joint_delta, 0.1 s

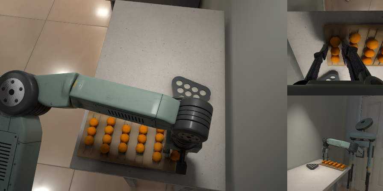R joints 3 110 81 103 68 94 82, 477 -404 44, 0 0 -100, 18 98 0, 39. Torso joints 568. Camera 330 -307 713, 43 -1 -90, -3 -100 0

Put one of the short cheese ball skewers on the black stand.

R499497503504504496499500
